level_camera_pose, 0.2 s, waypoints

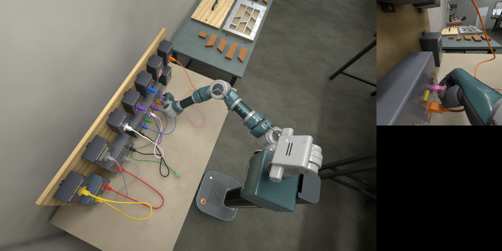R -86 1125 677, -56 76 34, 51 -1 86, 0, tips 11 53 117, 14 73 127, 6 45 63, -10 43 56, -22 41 51. Base. Camera 1211, 8 91 40, 100 -9 0
R478781419444576534551499586000t500500500i500500500m500500500r500500500l500500500 B500500500

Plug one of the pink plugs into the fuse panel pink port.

R479781420443575532549500587000t500499500i500501500m500499500l501500500 B500500502
